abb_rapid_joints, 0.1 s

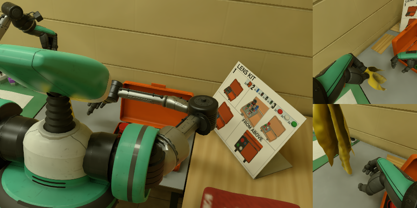R joints 97 30 -95 111 53 -49 92, 479 108 132, -12 48 -87, 97 23 0, 37, tips 15 21 125, 21 73 125, 4 73 125, -13 73 122, -28 76 110. L joints 77 54 -28 95 83 -99 19, 526 266 322, -17 -22 -96, -94 31 10, 0, tips 14 -41 125, 21 -50 125, 5 -47 125, -13 -47 122, -27 -49 109. Torso joints 207. Base. Camera -478 -336 950, 78 14 -60, 21 -98 5
T_ROB_R: MoveAbsJ [96.6,30.1,-94.7,111.2,52.8,-49.5,91.7], vmax, fine, tool0;
T_ROB_R: g_MoveTo 37.2;
T_ROB_R: Set_thumb [14.8,21.0,124.6];
T_ROB_R: Set_index [21.1,73.2,125.2];
T_ROB_R: Set_middle [4.4,73.2,125.0];
T_ROB_R: Set_ring [-12.5,73.3,121.6];
T_ROB_R: Set_little [-27.6,75.6,109.5];
T_ROB_L: MoveAbsJ [77.1,53.7,-28.0,95.3,83.3,-99.4,19.3], vmax, fine, tool0;
T_ROB_L: g_MoveTo 0.0;
T_ROB_L: Set_thumb [14.3,-40.7,124.6];
T_ROB_L: Set_index [21.3,-49.7,125.4];
T_ROB_L: Set_middle [4.7,-46.8,124.9];
T_ROB_L: Set_ring [-12.7,-47.1,122.0];
T_ROB_L: Set_little [-27.2,-49.1,109.3];
Set_torso [206.6];
Set_base [0.0,0.0,0.0];

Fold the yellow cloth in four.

T_ROB_R: MoveAbsJ [96.6,30.1,-94.7,111.2,52.8,-49.6,91.7], vmax, fine, tool0;
T_ROB_R: g_MoveTo 59.3;
T_ROB_R: Set_thumb [14.8,9.6,124.6];
T_ROB_R: Set_index [21.0,83.8,125.2];
T_ROB_R: Set_middle [4.4,84.2,125.2];
T_ROB_R: Set_ring [-12.5,84.4,121.5];
T_ROB_R: Set_little [-27.7,86.6,109.5];
T_ROB_L: Set_thumb [20.3,-80.9,101.2];
T_ROB_L: Set_index [18.2,-25.6,112.5];
T_ROB_L: Set_middle [5.0,-36.4,118.8];
T_ROB_L: Set_ring [-12.7,-47.0,122.0];
T_ROB_L: Set_little [-27.1,-49.6,109.3];
Set_base [0.1,0.0,0.0];
